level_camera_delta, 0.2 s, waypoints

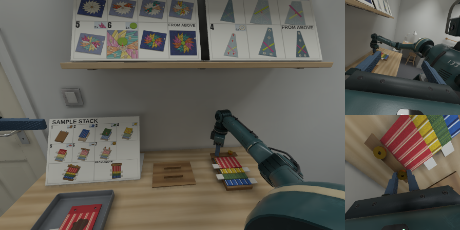R 242 467 585, -1 100 -2, -40 -2 -91, 25. L -256 120 178, 98 7 19, 19 -3 -98, 110. Base. Camera 534, 0 39 92, 100 0 0

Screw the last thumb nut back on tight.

R501501499499500499495 L500500500 B500500500
